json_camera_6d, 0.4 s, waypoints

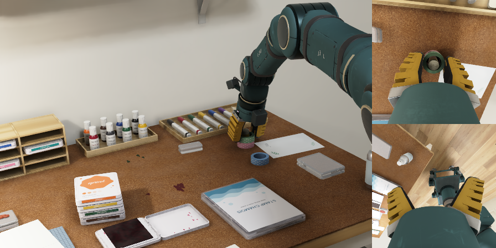R 503 -76 1094, 5 93 37, 95 7 -31, 87. L 155 23 1474, -7 77 64, 93 -18 33, 40. Camera 613, -5 -93 -37
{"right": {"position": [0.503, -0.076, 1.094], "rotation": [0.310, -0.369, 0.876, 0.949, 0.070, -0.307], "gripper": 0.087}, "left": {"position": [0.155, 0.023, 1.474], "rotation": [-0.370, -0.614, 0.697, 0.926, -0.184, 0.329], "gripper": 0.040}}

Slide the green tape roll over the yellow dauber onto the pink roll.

{"right": {"position": [0.503, -0.076, 1.094], "rotation": [0.311, -0.369, 0.876, 0.949, 0.070, -0.307], "gripper": 0.087}, "left": {"position": [0.155, 0.024, 1.474], "rotation": [-0.370, -0.608, 0.702, 0.926, -0.183, 0.329], "gripper": 0.065}}
